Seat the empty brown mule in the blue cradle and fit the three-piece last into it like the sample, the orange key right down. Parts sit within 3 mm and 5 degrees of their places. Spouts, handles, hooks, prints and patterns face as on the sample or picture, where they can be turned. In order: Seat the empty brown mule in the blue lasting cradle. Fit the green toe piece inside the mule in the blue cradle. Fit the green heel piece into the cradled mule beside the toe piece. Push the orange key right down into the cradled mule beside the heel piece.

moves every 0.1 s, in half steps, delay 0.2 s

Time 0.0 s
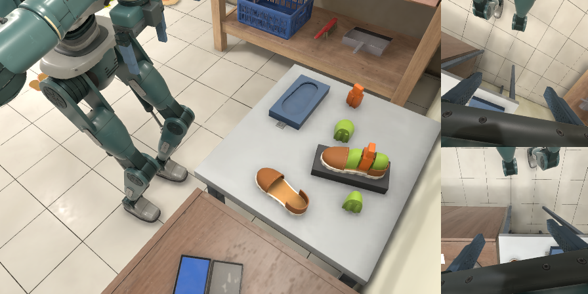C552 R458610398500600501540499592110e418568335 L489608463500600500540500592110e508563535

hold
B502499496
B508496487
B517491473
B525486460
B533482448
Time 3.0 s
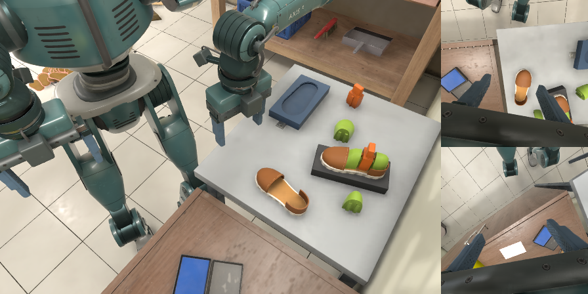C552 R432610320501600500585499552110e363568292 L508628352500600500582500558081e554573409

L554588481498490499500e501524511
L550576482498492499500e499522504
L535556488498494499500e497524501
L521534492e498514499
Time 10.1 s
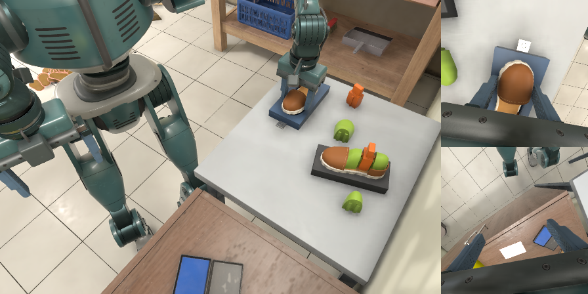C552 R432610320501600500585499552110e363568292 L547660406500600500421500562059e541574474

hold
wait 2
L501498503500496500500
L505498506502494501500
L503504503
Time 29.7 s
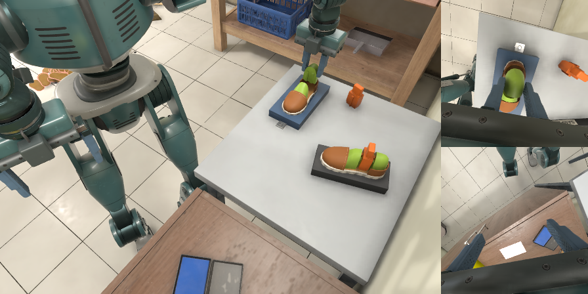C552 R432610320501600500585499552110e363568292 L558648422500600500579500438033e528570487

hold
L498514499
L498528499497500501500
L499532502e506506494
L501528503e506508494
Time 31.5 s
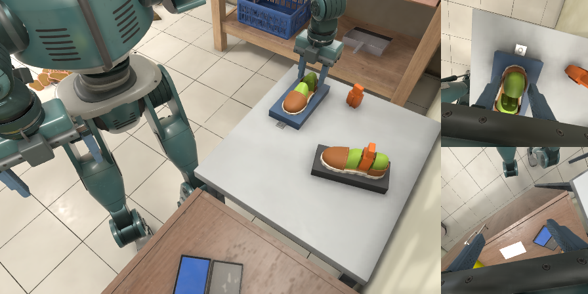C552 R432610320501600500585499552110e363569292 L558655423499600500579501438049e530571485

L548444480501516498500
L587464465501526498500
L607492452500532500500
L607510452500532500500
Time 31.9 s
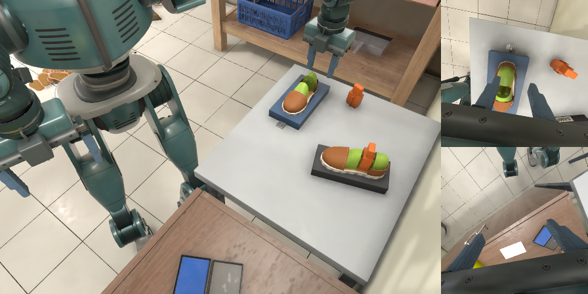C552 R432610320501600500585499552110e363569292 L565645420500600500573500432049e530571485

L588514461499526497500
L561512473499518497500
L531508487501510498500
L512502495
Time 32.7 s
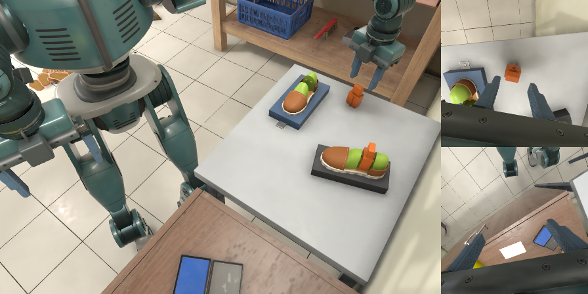C552 R432610320501600500585499552110e363569292 L588647410500600500556500417049e545575468

L498548506
L499536502
L500520500
hold
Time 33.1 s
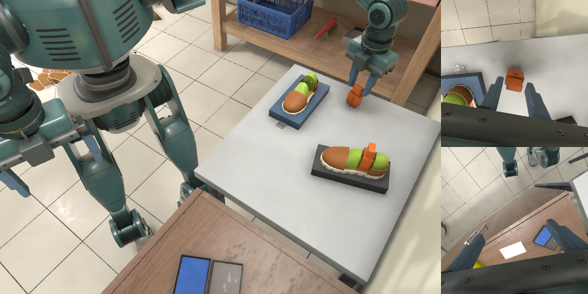C552 R432610320501600500585499552110e363569292 L588655411500600499556499417039e545576468

hold
L500498500500500500461
hold
L500500500
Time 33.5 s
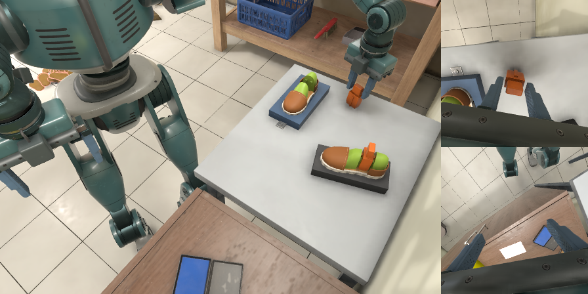C552 R432610320501600500585499552110e363569292 L588656411500600499556499417039e545576467

hold
hold
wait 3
L496472501
L486442504500496500500
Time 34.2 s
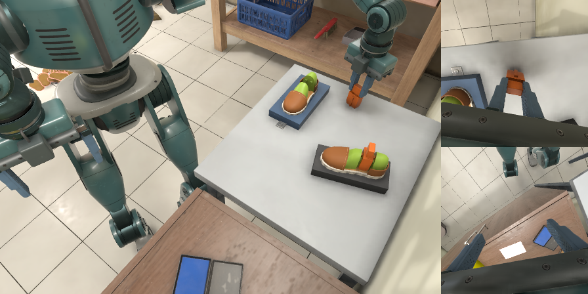C552 R432610320501600500585499552110e363569292 L588656411500600499556499417025e545576467

L459424510500488500500
L430422516500482500500e462490555
L409428522500476500500e452494560
L400438523499472502500
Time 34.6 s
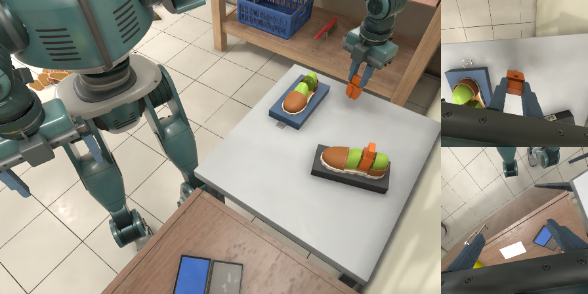C552 R432610320501600501585499552110e363569292 L584646412500600499559499419025e542574472

L402454524499472502500
L412472520499476502500
L437502514499482502500
L464526507499490504500
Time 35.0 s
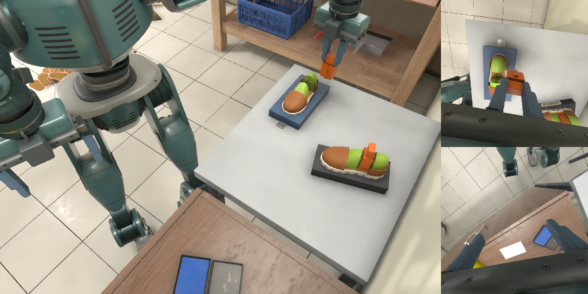C552 R432610320501600500585499552110e363568292 L564633417501600499573498432025e531573484

L485524501
hold
hold
hold
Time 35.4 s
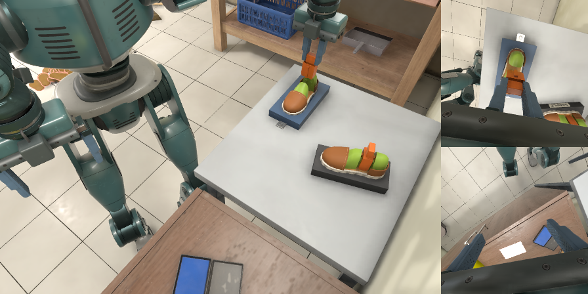C552 R432610320501600500585499552110e363568292 L555635418500600498579499438025e526572488

L500514500
L500528500
L500534500
L500532500e506506494
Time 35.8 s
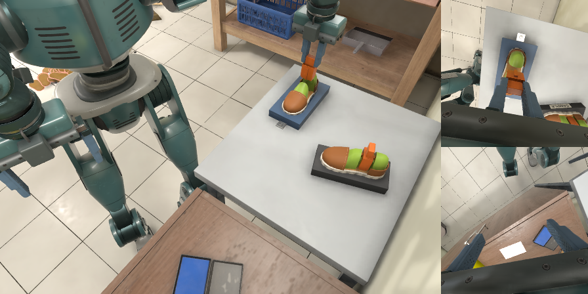C552 R432610320501600500585499552110e363568292 L555637419500600498578499438025e527571488

L502534501
L501546503
L501558503
L499560502
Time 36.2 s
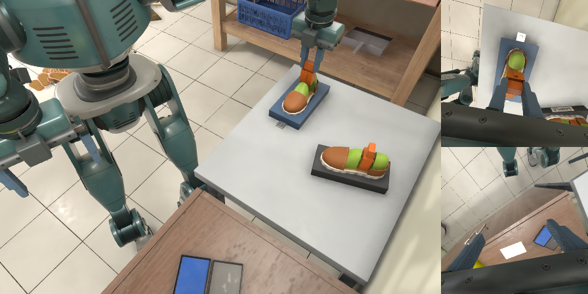C552 R432610320501600500585499552110e363568292 L555641418501600498579498438025e527572487

L499558502
L499556502
L499544502
L499534502
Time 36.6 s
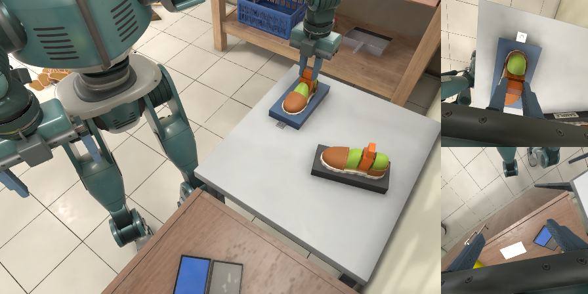C552 R432611320501600500585499552110e363569292 L555648418501600498578498438025e529571486

hold
hold
L499528502
L499530502
L499530502501500503500
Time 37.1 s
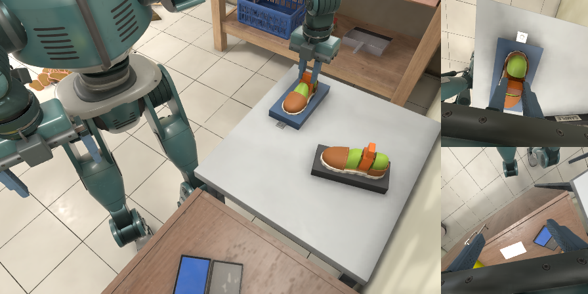C552 R432610320501600500585499552110e363569292 L555650418501600498578498438025e529571486

hold
hold
L499516502
L499504502501500503515
L497500501
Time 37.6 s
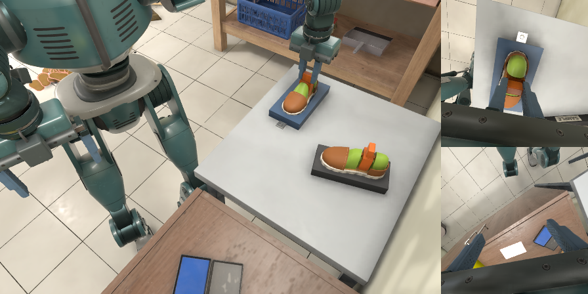C552 R432610320501600500585499552110e363569292 L555650418501600498579499438025e530571485

hold
hold
L501496498498500499535
L503478499
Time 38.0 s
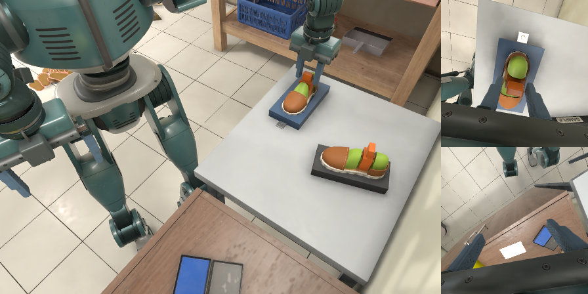C552 R432610320501600501585499552110e363569292 L554650418499600499579500438040e530571485

L502456501e489504509
L500438500e486508510
L500432500
L500442500
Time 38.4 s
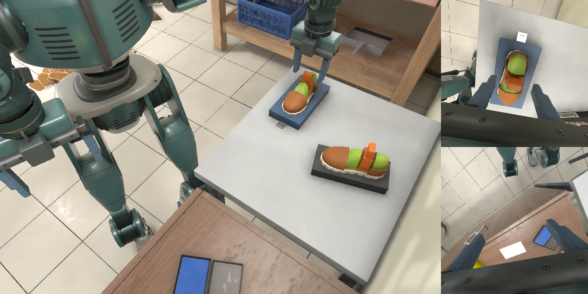C552 R432610320501600500585499552110e363568292 L555645418500600498579499438067e528572487

L500456500
L500476500
hold
hold
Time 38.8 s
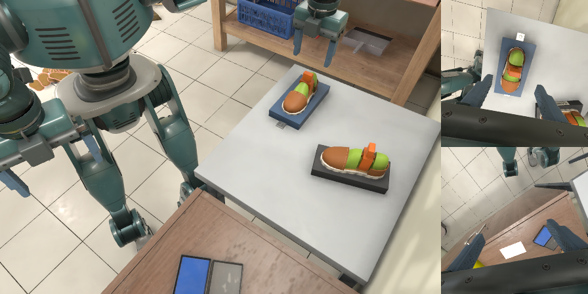C552 R432610320501600500585499552110e363568292 L555632418500600498579499438075e526572488

hold
hold
hold
hold
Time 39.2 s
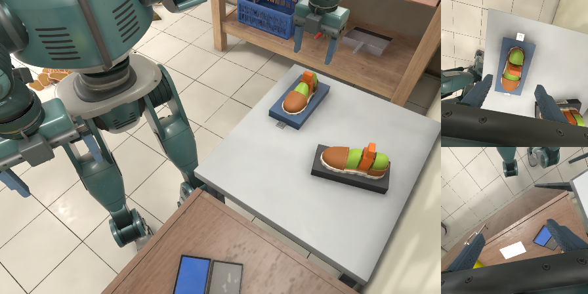C552 R432610320501600500585499552110e363569292 L555631418500600498579499438075e526572488

hold
hold
hold
hold
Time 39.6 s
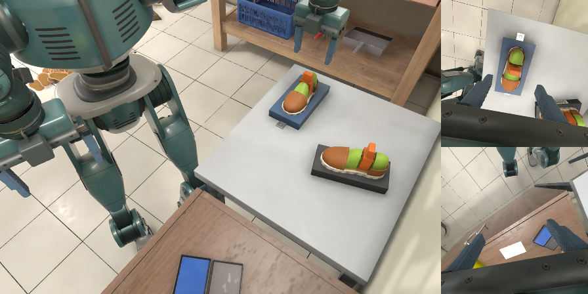C552 R432610320501600500585499552110e363569292 L555631418500600498579499438075e526572488

done
